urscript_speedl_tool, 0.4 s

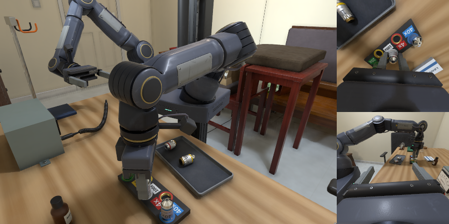R -247 220 695, 83 7 -56, -55 -7 -83, 110. L -54 333 319, 0 100 0, -5 0 -100, 29. Camera 370, -1 45 89, 100 1 0

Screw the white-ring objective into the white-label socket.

speedl(in_tool([0.000, 0.000, 0.000, 0.00, 0.00, 0.00]), a=5) # right
rq_move(0) # right
speedl(in_tool([0.000, -0.001, -0.001, 0.00, 0.01, -2.14]), a=5) # left
rq_move(187) # left
